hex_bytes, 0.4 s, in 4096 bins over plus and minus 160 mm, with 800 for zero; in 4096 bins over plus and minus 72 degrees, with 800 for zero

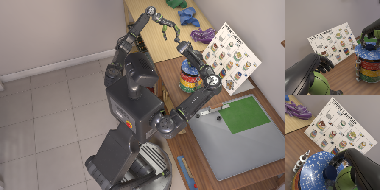R 281 1255 1192, -1 100 -1, 89 1 46, 32, tips 15 24 124, 23 72 125, 6 71 125, -10 42 56, -22 42 51. L 154 1217 1408, 19 89 -42, -98 18 -6, 60, tips 15 -9 125, 21 -85 125, 4 -84 125, -12 -85 122, -27 -87 109. Base. Camera 2286, -3 80 60, 100 4 0

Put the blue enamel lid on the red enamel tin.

7E67FF7FB800800800D1F80E7FC8018008008008008008008008008008008008008008008008008008005F0800800800800800800800800800800800800800800800800800800
